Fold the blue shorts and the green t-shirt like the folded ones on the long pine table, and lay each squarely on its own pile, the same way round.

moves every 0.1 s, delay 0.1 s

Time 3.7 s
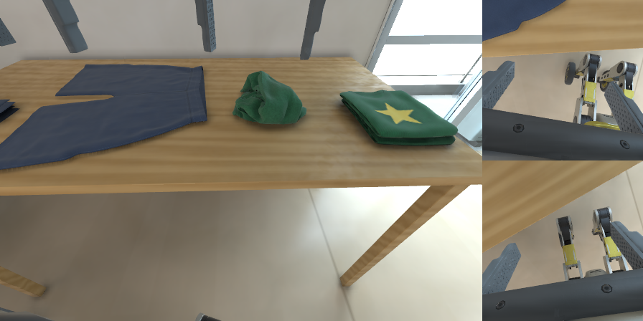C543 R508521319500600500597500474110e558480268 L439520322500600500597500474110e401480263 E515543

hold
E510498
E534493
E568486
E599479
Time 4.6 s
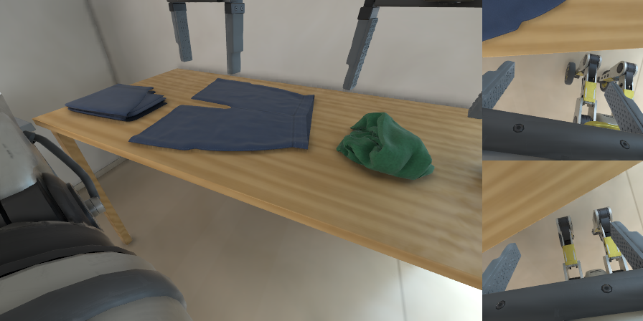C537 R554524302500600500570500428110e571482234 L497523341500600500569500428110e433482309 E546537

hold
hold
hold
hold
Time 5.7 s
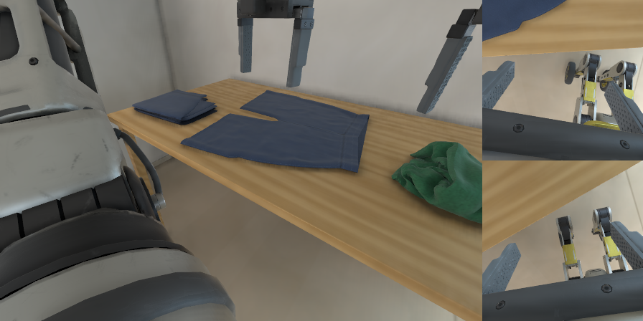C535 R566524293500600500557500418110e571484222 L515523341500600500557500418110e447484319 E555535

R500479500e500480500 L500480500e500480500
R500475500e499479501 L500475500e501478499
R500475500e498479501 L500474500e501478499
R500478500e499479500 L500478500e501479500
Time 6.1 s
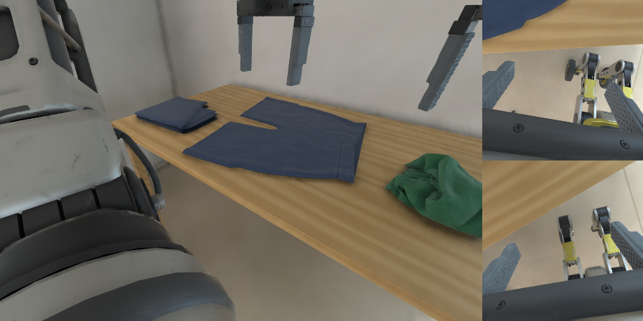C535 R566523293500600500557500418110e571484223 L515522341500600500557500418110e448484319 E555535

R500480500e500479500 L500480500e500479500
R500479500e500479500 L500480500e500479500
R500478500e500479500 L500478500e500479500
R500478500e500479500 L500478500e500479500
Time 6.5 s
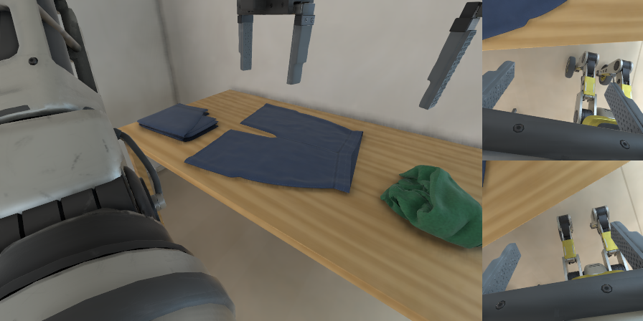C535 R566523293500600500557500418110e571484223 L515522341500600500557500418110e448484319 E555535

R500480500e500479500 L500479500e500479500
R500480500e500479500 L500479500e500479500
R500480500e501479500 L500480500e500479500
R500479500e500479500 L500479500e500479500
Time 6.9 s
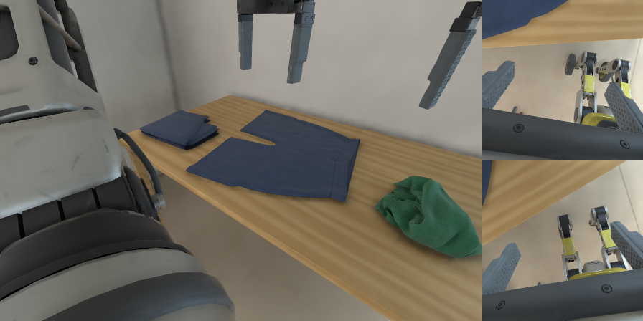C535 R566523293500600500557500418110e571484223 L515521341500600500557500418110e448484319 E555535

R500480500e500479500 L500481500e500480500
R500480500e500480500 L500480500e500480500
R500480500e500480500 L500480500e500480500
R500480500e500480500 L500480500e500480500
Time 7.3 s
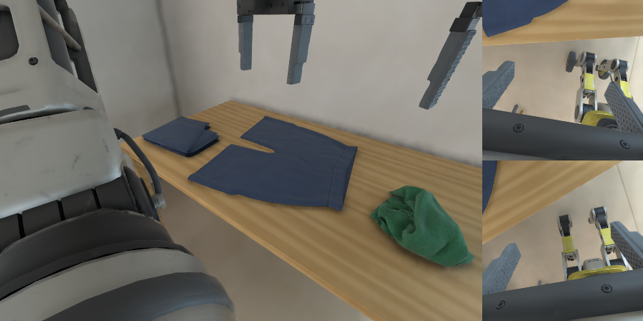C535 R566523293500600500557500418110e571484223 L515522341500600500557500418110e448483319 E555535

R500480500e500480500 L500480500e500479500
R500480500e500479500 L500480500e500479500
R500479500e500479500 L500479500e500479500
R500480500e501479500 L500480500e500479500
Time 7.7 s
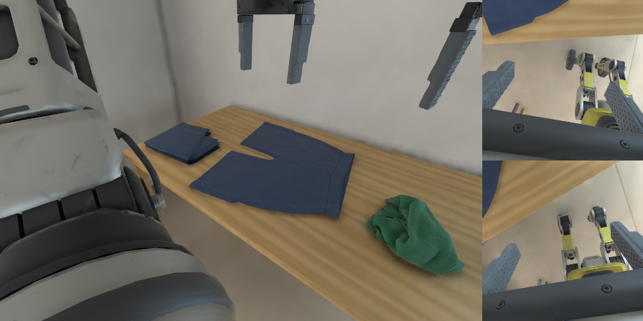C535 R566523293500600500557500418110e571484223 L515522341500600500557500418110e448483319 E555535

R500482500e501479500 L500482500e499480501
R500486500e502480499 L500486500e498482502
R500491500e502487499 L500491500e499488501
L500496500
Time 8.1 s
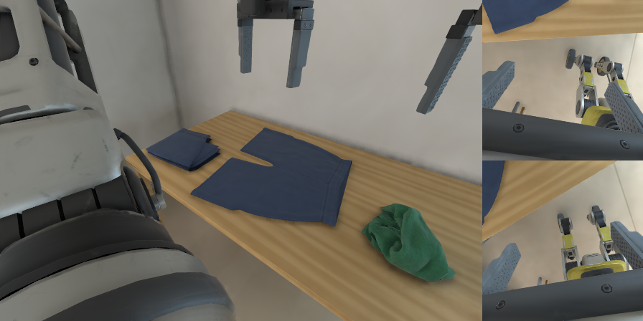C535 R566524293500600500557500418110e571484223 L515523341500600500557500418110e447484319 E555535

R500499500
hold
hold
hold
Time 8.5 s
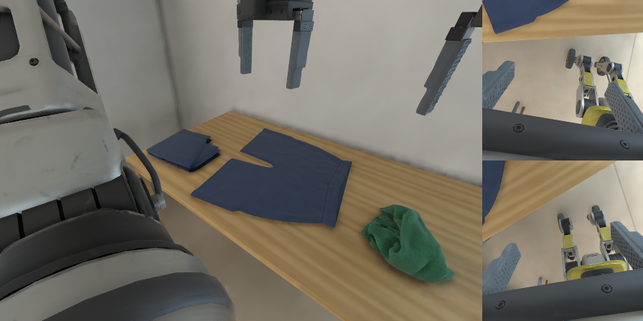C535 R566524293500600500557500418110e572483222 L515523341500600500557500418110e447483319 E555535

E498501
E482511
E453529
E418550
E389567
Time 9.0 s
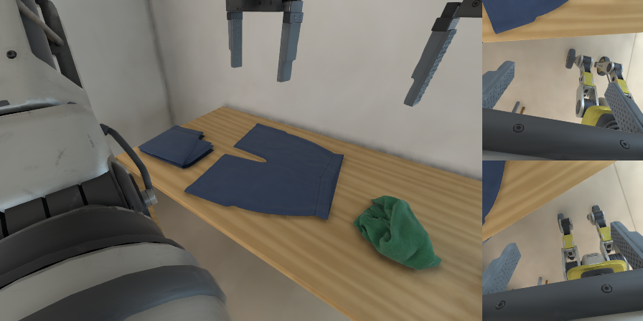C537 R561523297500600500562500422110e572482227 L507522341500600500562500422110e441482316 E551537

E374575
E378573
E399560
E433540
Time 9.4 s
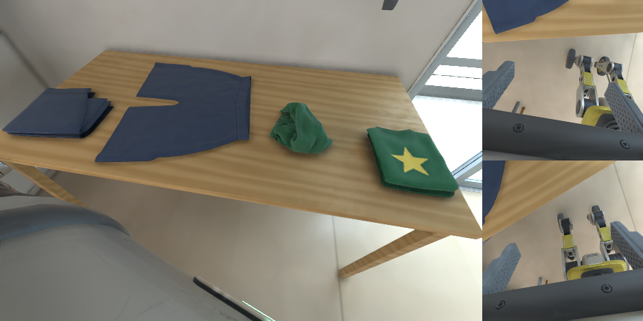C554 R521517319500600500592500460110e563476262 L453516333500600500592500460110e407476279 E523554

hold
hold
hold
hold
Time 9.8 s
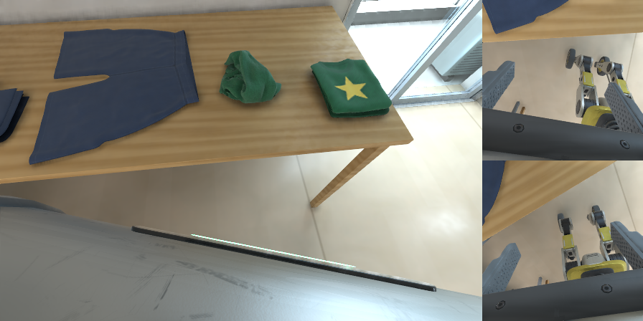C562 R501514323500600500598500482110e554473277 L431513321500600500598500482110e398473258 E510562

hold
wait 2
B500500503
B500500508
B500500515
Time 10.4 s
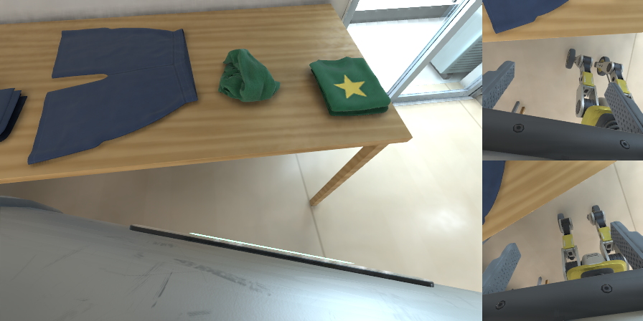C562 R500514323500600500599500483110e554473277 L431513320500600500598500483110e398473258 E510562

B500500522
R499500500 B500500529
B500500535
L499500499 B500500541
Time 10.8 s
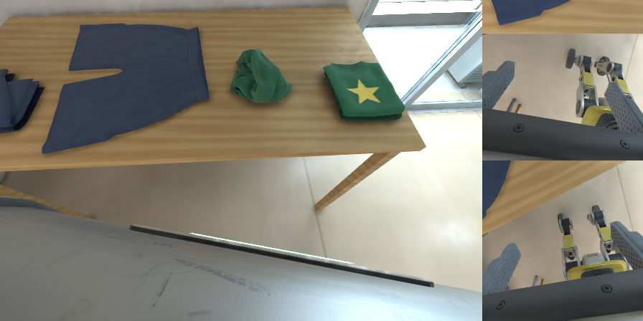C562 R500514323500600500599500483110e555473277 L431513320500600500598500483110e399473259 E510562

B500500548
B500500554
B500500559
R499500500 B500500563
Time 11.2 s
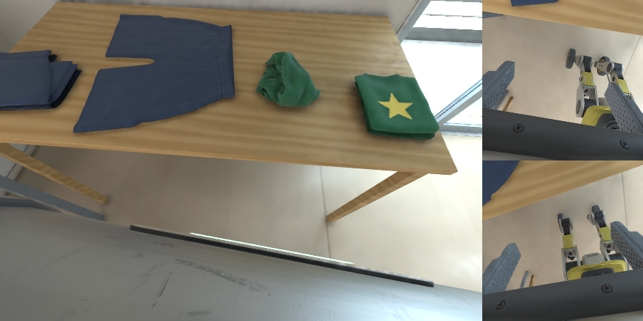C562 R500514323500600500599500483110e555473276 L430513320500600500598500483110e399473260 E510562

B500500568
B500500572
B500500576
B500500579
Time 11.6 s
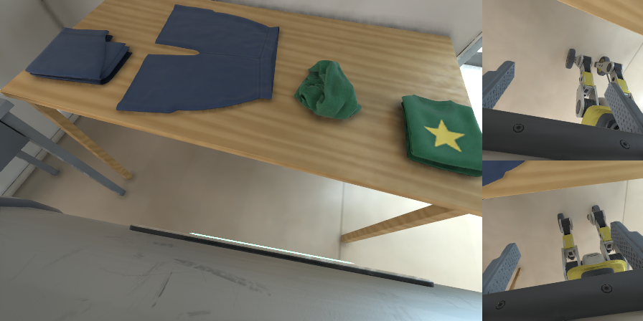C562 R500514323500600500599500483110e555473276 L430513320500600500598500483110e399473260 E510562

B500500582
L499500499 B500500583
B500500585
B500500586
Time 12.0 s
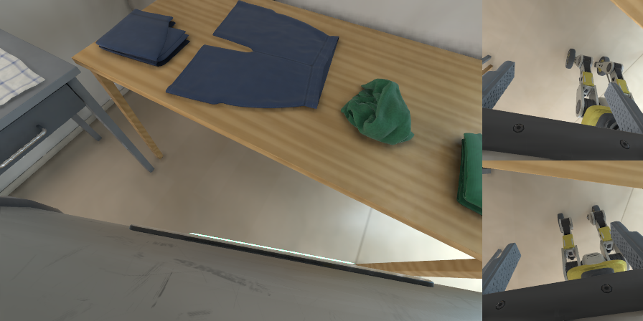C562 R500514323500600500599500483110e556473276 L430513320500600500598500483110e399473260 E510562

B500500587
B500500586
B500500585
B500500584
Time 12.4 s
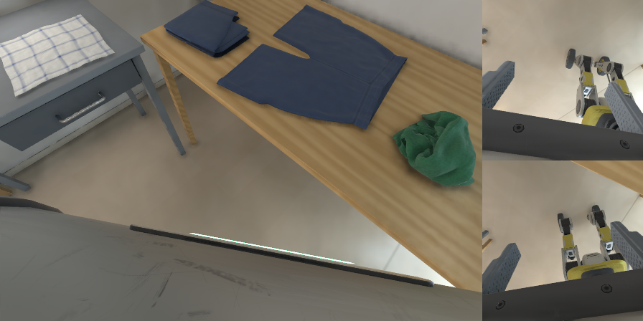C562 R500514323500600500599500483110e556473276 L430513320500600500598500483110e399473260 E510562

B500500583
B500500580
B500500577
B500500573
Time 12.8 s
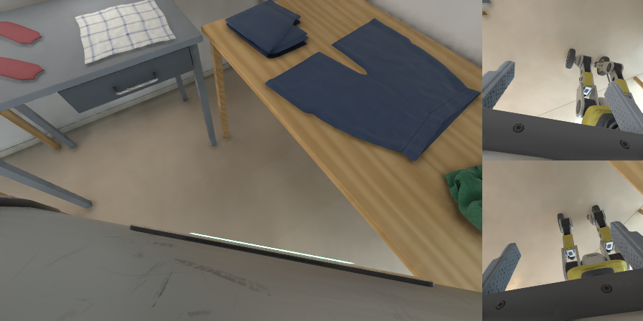C562 R500514323500600500599500483110e555473276 L430513320500600500598500483110e399473260 E510562

B500500570
L501500501 B500500565
B500500560
B500500555
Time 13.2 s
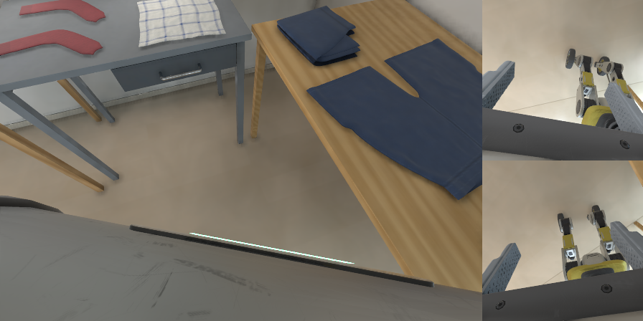C562 R500514323500600500598500483110e555473276 L430513320500600500598500483110e399473260 E510562

B500500550
B500500544
R501500500 B500500537
B500500531
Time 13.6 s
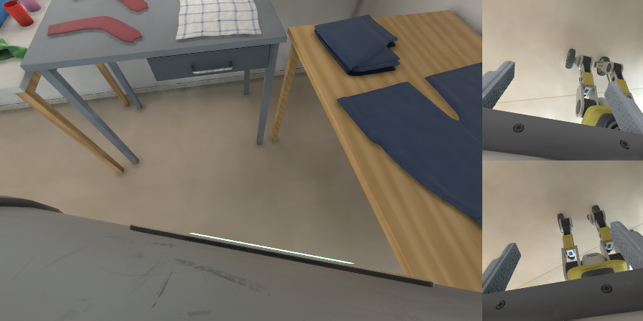C562 R500514323500600500599500483110e555473277 L430513320500600500598500483110e399473259 E510562

B500500524
L501500500 B500500518
R501500500 L501500501 B500500511
B501500504
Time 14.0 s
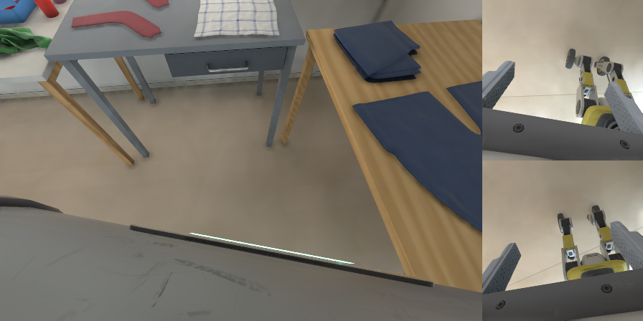C562 R500514323500600500599500483110e554473277 L431513320500600500598500483110e398473258 E510562

B508500500
B520500499
B533500500
B545500500
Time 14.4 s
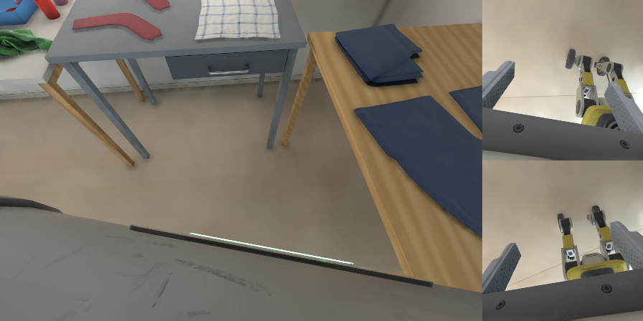C562 R500514323500600500599500483110e554473276 L431513321500600500598500483110e398473257 E510562

B554500500
B561500500
B564500500
B564500500
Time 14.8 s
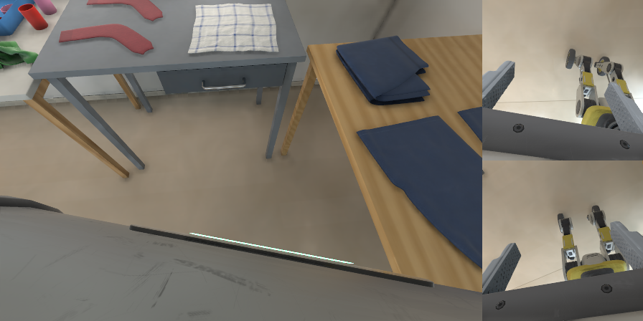C562 R500514323500600500598500483110e554473274 L431513321500600500598500483110e398473254 E510562

B560500500
B554500500
B545500500
B535500500
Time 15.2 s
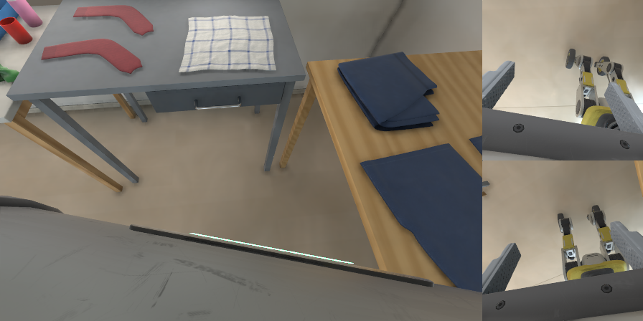C562 R500514323500600500598500483110e554473275 L431513321500600500598500483110e398473255 E510562

L500499498 B522500500
B509500499
B502500496
B501500489
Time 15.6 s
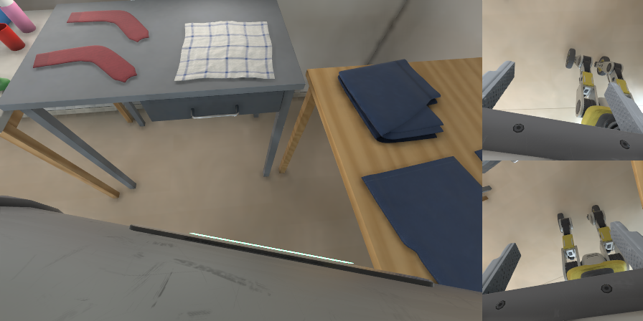C562 R500514323500600500599500483110e554473277 L431513320500600500598500483110e398473257 E510562

B504500481
B508500473
R501500501 B510500465
L501500501 B512499457
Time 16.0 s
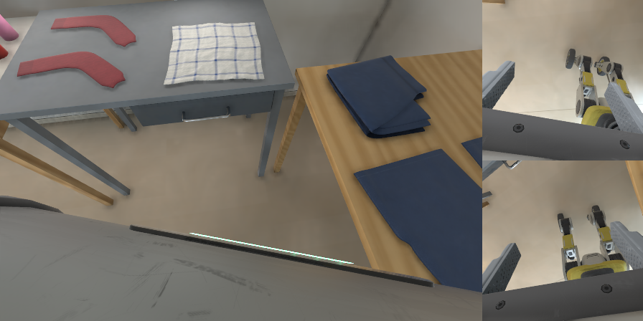C562 R500514323500600500598500483110e554473277 L431513320500600500598500483110e398473256 E510562

B513499450
B515499444
R501500501 B516500439
B518499433
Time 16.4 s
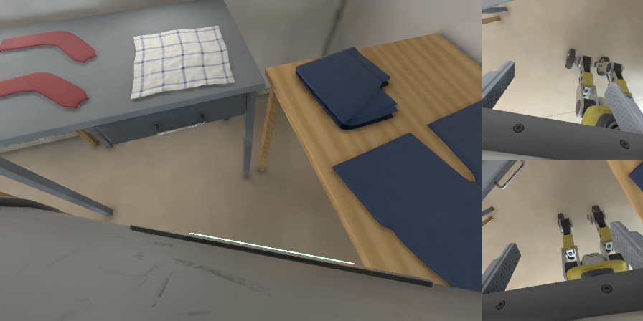C562 R500514323500600500598500483110e553473278 L431513321500600500598500483110e398473254 E510562

B519499428
B520498424
R501500500 L501500501 B520498421
L501500500 B521498419
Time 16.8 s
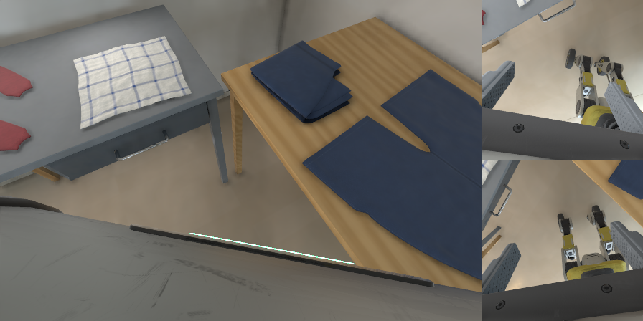C562 R500514323500600500598500483110e553473278 L431513321500600500598500483110e397473254 E510562

B521499417
B522499415
B522498415
B522498416
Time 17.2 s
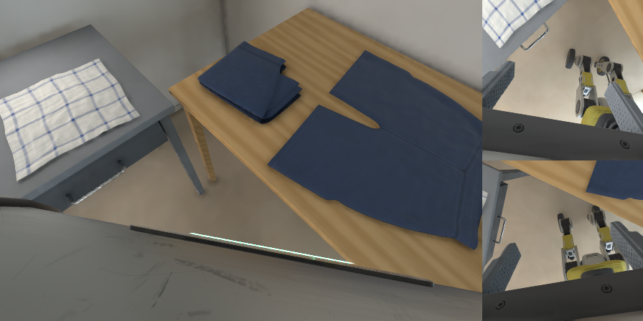C562 R500514323500600500598500483110e553473278 L431513321500600500598500483110e398473253 E510562

B522498417
B521499419
B520499422
B519499426
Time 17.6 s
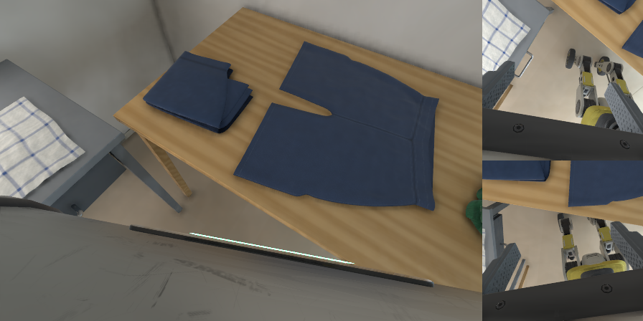C562 R500514323500600500599500483110e553473278 L431513321500600500598500483110e398473254 E510562

B518498430
B517499435
B516499440
B514499446
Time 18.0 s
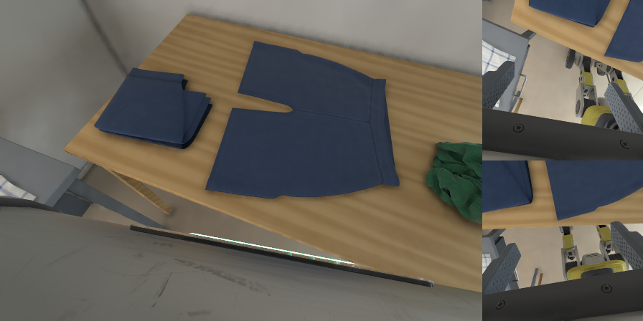C562 R500514323500600500599500483110e553473278 L431513321500600500598500483110e398473255 E510562

B512499453
R500500499 L500500499 B510500461
L499500499 B508500468
L498500499 B506500476
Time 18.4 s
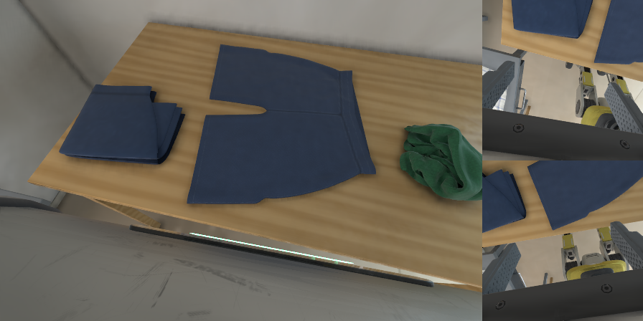C562 R500514323500600500599500483110e554473277 L431513321500600500598500483110e398473256 E510562

R499500500 B504500483
B502500491
hold
hold
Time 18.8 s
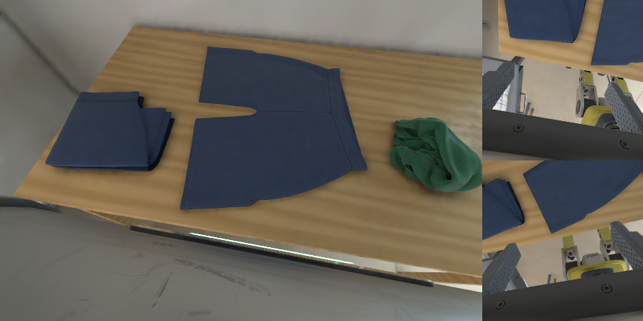C562 R500514323500600500599500483110e554473277 L431513320500600500598500483110e398473257 E510562

hold
R500500500 L500500500
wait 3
L498501500
L494505500500499500500
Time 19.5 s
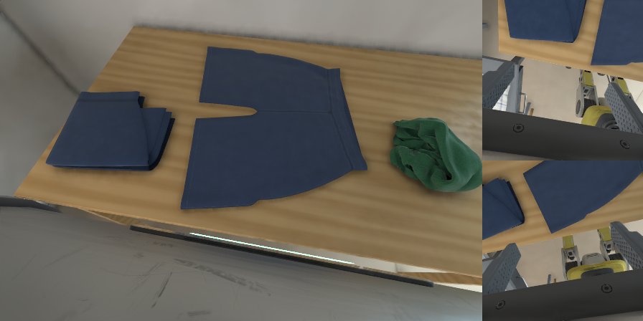C562 R500514323500600500599500483110e554473277 L431513320500600500598500483110e398473258 E510562

L487509499499498500500
L481514498499498500500
L477520496498498500500e487513493
L474526495498497500500e485516492
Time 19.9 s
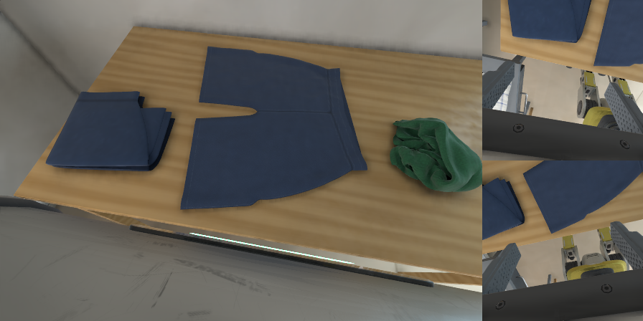C562 R500514323500600500599500483110e554473277 L426517320500600499599500485110e395476257 E510562

L473532493497497500500e482521493
L473538491496499500500e480525494
L475545490495500500500
L479550489495502499500
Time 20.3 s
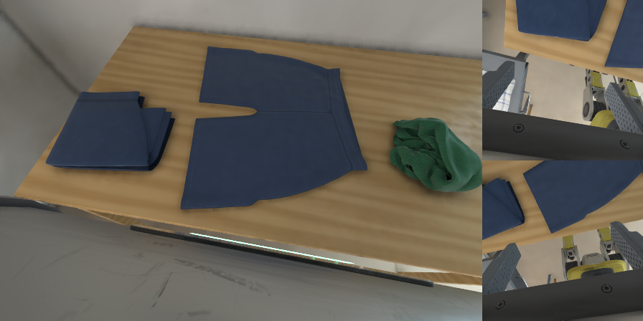C562 R500514323500600500599500483110e554473277 L415530317501600495599499488110e388485254 E510562

L486555488494504499500e481538499
L495558487494507499500e483541502
L504560487494510498500e486544506
L513560488495513497500e489545508
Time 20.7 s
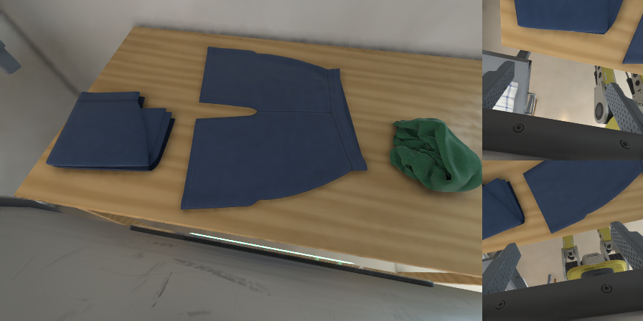C562 R500514323500600500599500483110e554473277 L409554312502599486598496482110e380501253 E510562

L523559488495516497500e493545514
L532555488496519497500e496545518
L539550488498522497500
L544544489500524497500e505541525
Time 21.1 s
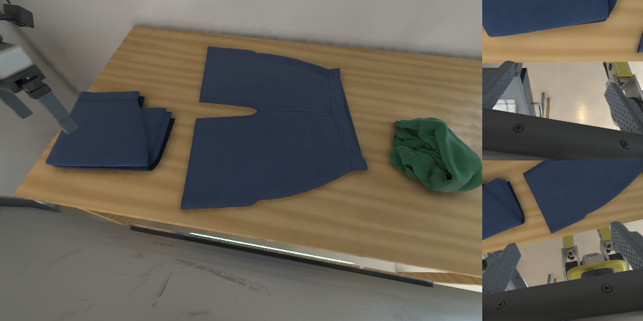C562 R500514323500600500599500483110e554473277 L417578307502598479591489461110e376520259 E510562

L547538489501526497500e509538527
L550531489503527496500e513533529
L549525487503527496500e516528530
L547519487504526496500e518522530
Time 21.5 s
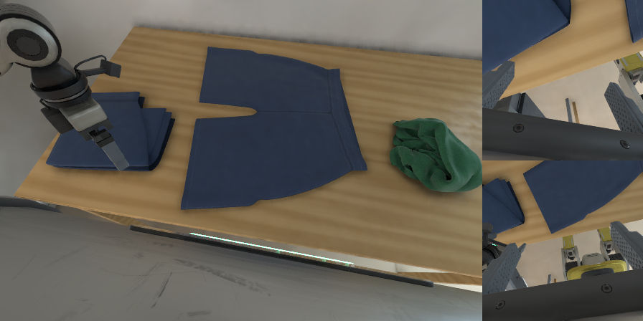C562 R500514323500600500598500483110e554473277 L437595302499598480570486430110e380536270 E510562

L544514487505526496500e519518529
L540511486506525497500e520514528
L535508486506523497500e520510526
L530505487506521497500e518506523
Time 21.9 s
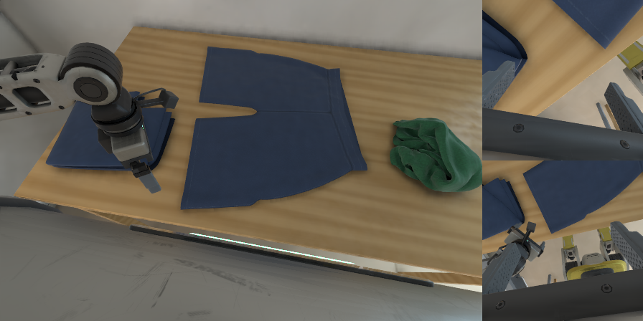C562 R500514323500600500599500483110e554473277 L456602296497599488537490408110e388545283 E510562

L525503488505519497500e518506519
L521501489504516498500e515504517
L516501491503512498500e513502513
L511500493503509499500e509500510
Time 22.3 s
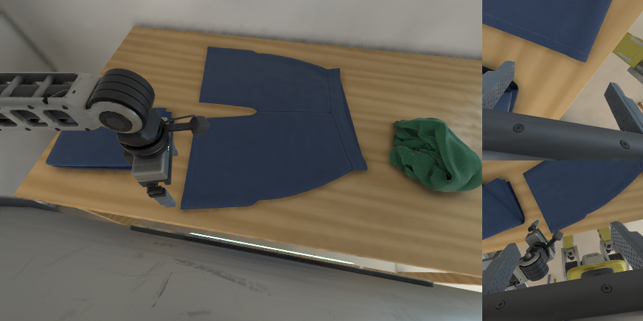C562 R500514323500600500599500483110e554473277 L467604291499600496509496400110e396547292 E510562

L507500495502507499500e506500506
hold
hold
L500500500500500500500
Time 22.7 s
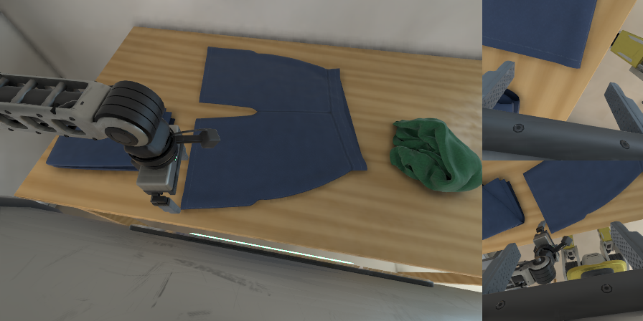C562 R500514323500600500599500483110e554473277 L471604289500600499499499400110e399548295 E510562

hold
hold
R514516498500506500495 L500500500500500500495
R528531497500513500490 L500500500500500500490
R536538496500516500500
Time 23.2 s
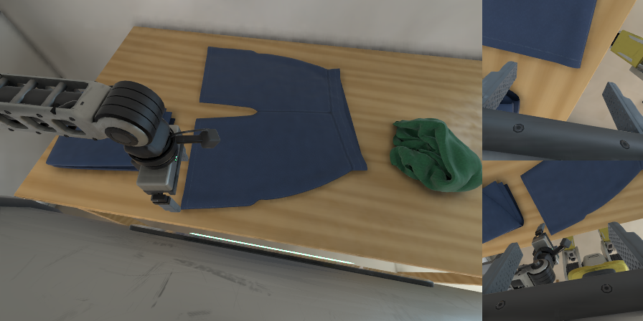C562 R504519322501600500597499477100e557473277 L471604289500600500499500400100e399548295 E510562

R535537496500515500494 L500500500500500500494
R533537495500515500500e532501493
R534537495500515500495e529501492 L500500500500500500495
R535536495500515500500e528503493
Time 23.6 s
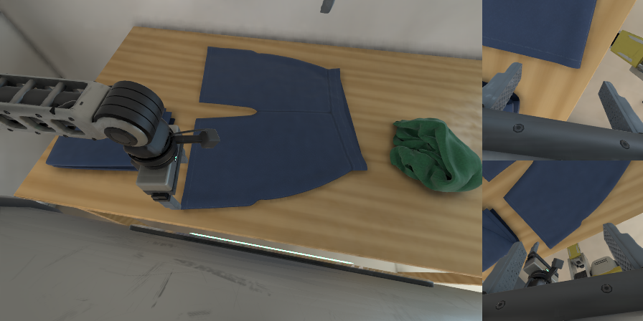C562 R519535321500600500589500455089e573473276 L471604289500600499499499400089e399547294 E510562

R535537496500515500495e526505495 L500500500500500500495
R534537496500515500500e524507495
R533537496500515500494e522507496 L500500500500500500495
R534537496500516500500e522509497
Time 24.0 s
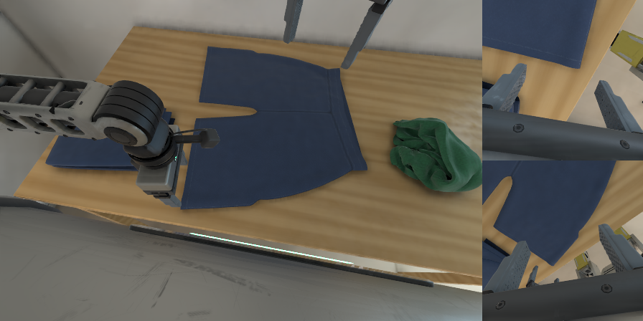C562 R533551319500600500577500437078e584475273 L471604289500600499499499400079e399547294 E510562

R534537496500515500495e528518500 L500500500500500500494
R533538496500515500500e534529502
R533538496500515500495e536536502 L500500500500500500495
R533538496500516500500e535538500
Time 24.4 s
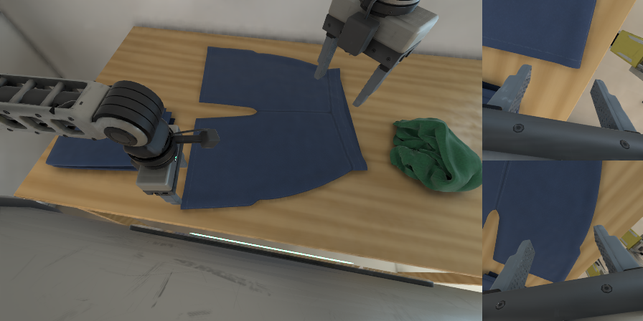C562 R547567317500600500561500421068e596483273 L471604289500600499499499400068e399547294 E510562

R532539496500516500496e531536497 L500501500500500500496
R531539496500516500500e528536494 L500504499
R531539496500516500495e525536492 L500506498500500500495
R531540496500516499500e522534491 L500509498
